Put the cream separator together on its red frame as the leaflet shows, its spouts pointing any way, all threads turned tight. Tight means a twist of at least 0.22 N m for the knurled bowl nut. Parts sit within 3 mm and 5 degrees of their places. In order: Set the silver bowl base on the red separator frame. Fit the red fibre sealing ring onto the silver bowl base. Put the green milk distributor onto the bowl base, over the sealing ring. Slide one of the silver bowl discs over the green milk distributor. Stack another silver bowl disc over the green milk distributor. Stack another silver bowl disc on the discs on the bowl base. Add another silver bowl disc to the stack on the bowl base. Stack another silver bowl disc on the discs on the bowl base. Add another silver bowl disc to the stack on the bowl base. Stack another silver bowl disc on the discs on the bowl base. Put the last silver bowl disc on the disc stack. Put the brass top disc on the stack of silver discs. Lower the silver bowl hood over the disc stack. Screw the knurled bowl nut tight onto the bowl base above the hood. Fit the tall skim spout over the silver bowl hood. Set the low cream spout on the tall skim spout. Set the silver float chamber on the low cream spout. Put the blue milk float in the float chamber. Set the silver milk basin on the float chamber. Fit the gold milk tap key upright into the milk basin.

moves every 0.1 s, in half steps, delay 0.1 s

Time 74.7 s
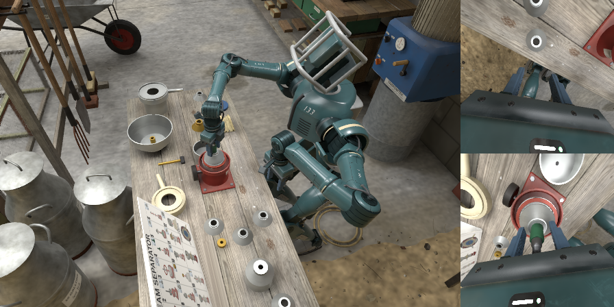C547 R483737477500600500552500586048e500684551 L538736430500600501449500586060e588689374

R498404504500502500512 L425546479500476500500e460502510
R495408526500504500500 L409554475500470500500e450502512
R494432552502508499500 L400556472498468501500e442508516
R488476578502520499500 L397558472498468501500e440510520
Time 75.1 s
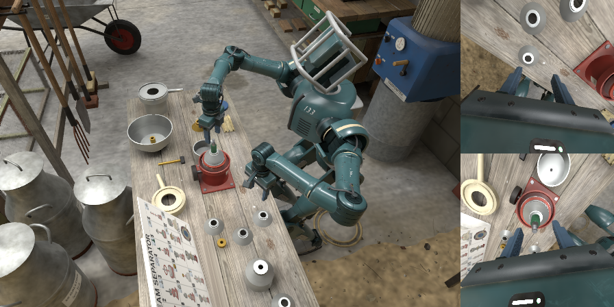C547 R483718483500600500554500584060e503675555 L520747424501600500432501573060e577690376

R484514596500532500500e501504592 L396560470501468502500
R482536610500536500500e504512606 L394558471501468502500
R481542616500536500500e510518607 L397558472498468501500
R481544619502534499500e517524604 L407554475498470501500
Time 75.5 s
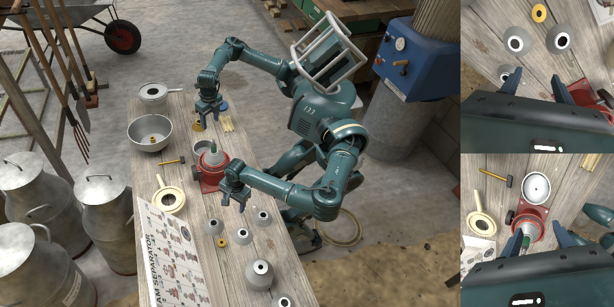C547 R479724506500600500573500568060e504678576 L498760418501600500417501555060e563693382

R481544619500534497500e525528601 L419546478500474503500
R482544617502534499500e530530595 L441534484500480503500
R484544619502534499500e537530590 L460522490500488503500
R484544619500534500500e542528584 L479510495501494502500
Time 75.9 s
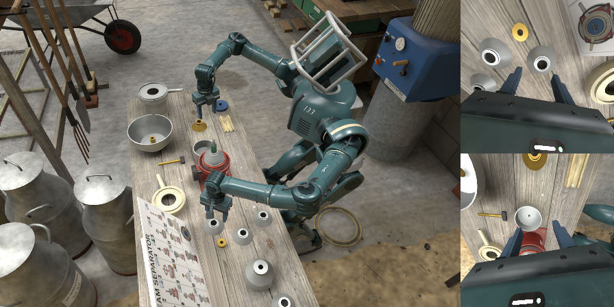C547 R474733531500600500588500547060e510684597 L485768414501600500409501542060e554697388

R481542619500532500500
R481542619500532500500
R481544619502534499500 L500500500
R481544619502534499500
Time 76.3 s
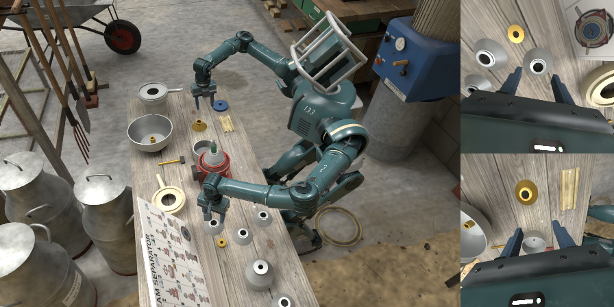C547 R470743557501600499597499524060e520691613 L484768414500600500409500542060e553697388

R481544619503534500500
R481544619501534502500
R481544619501534502500
R481542619500532500500e535516527
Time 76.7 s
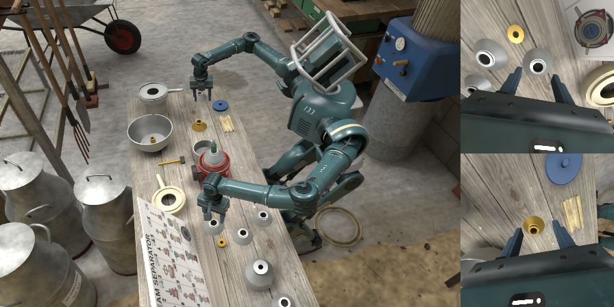C547 R466751579500600500600500501060e527696620 L484768414500600500409500542060e553697388

R481542619500532500500e527512520
R481542619503534500500e520510513
R481544616503534500500
R482538607501530502500
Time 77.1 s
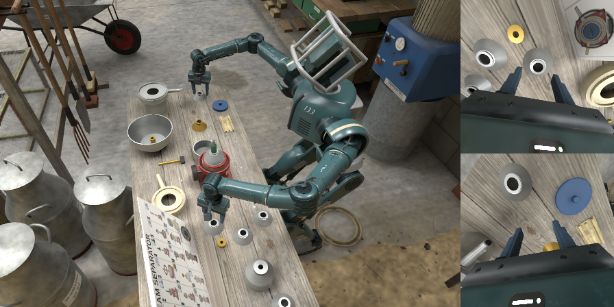C547 R461762608501600500596499474060e534700625 L484768414500600500409500542060e553697388

R485534598501528502500
R489526573501520502500
R492516546501512502500
R494506522501506502500
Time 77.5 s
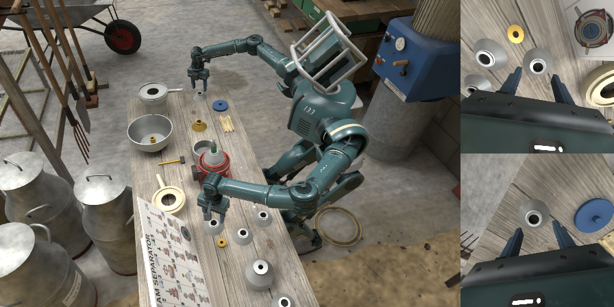C547 R459767623500600500591499460060e533701625 L484768414500600500409500542060e553697388

hold
hold
hold
hold
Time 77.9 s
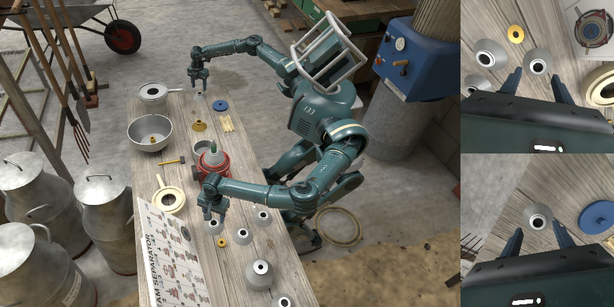C547 R458768625500600500591500458060e533702625 L484768414500600500409500542060e553697388

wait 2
L500516500
L497530500500500500491
L497540500
L497538502
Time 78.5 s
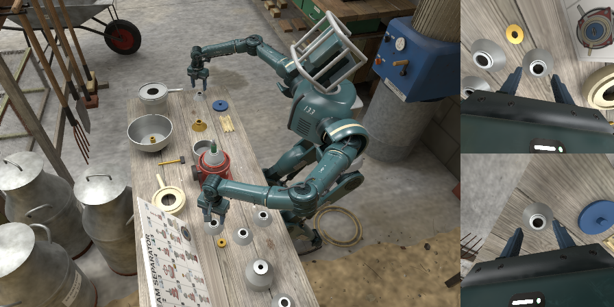C547 R458768625500600500591500458060e533702625 L484772414500600500409500542051e552700389

L498532501
L500522500
L500512500
L500504500
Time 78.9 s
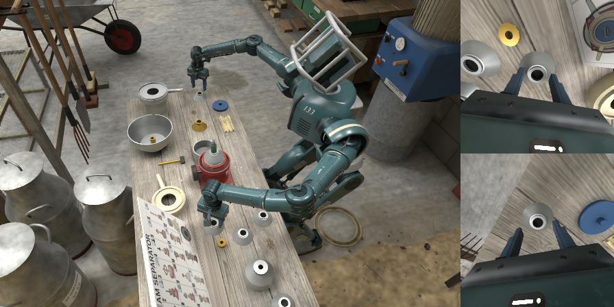C547 R458768625500600500591500458060e533702625 L484778414500600500409500542051e552702389

hold
L500500500500498500473
hold
hold
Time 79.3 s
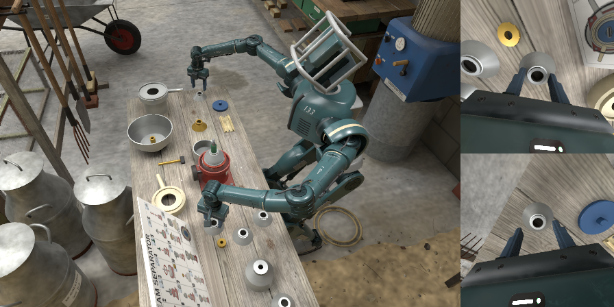C547 R458768625500600500591500458060e533702625 L484779414500600500409500541038e552702389

hold
hold
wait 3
L500482500
L501460504
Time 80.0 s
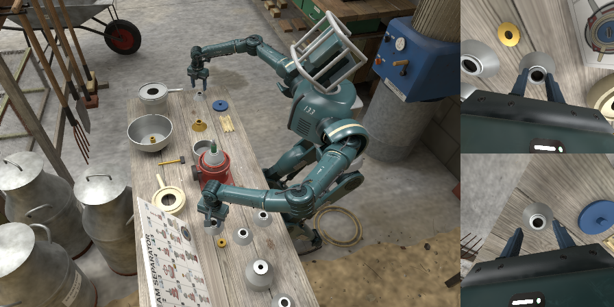C547 R458768625500600500591500458060e533702625 L484778414500600500409500541035e552702389

L501434524500502500500
L502420546500504500500
L500412567500506500500
L503410578500506500500
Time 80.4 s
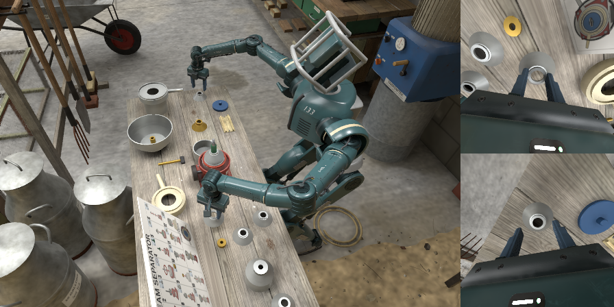C547 R458768625500600500591500458060e533702625 L484766419500600500409500542035e552697390

L503410582500506500500
L503410582500506500500
L502410583500506500500e475448543
L502408583499506498500
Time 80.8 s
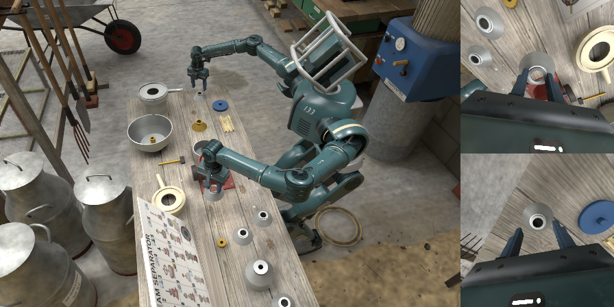C547 R458768625500600500591500458060e533702625 L484744438500600500412500547035e546685398

L502408583500506500500
L502412580
L503420575500504500500
L502428566500506500500
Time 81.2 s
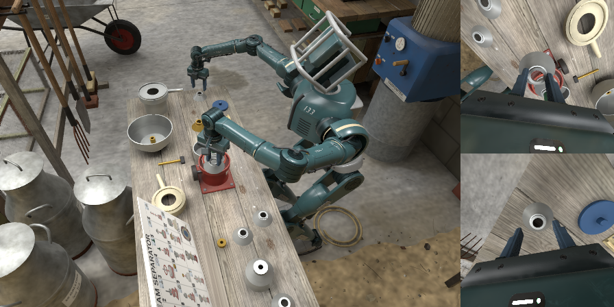C547 R458768625500600500591500458060e533702625 L484725456500600500413500550035e541675409

L501448549
L501466532502502499500
L501484514
hold
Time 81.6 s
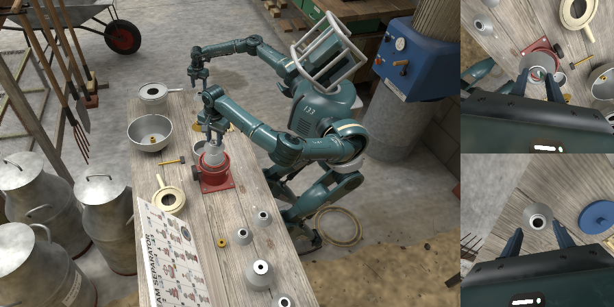C547 R458768625500600500591500458060e533702625 L484715465500600500415500552035e540672415

hold
hold
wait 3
L497502517
L495504536
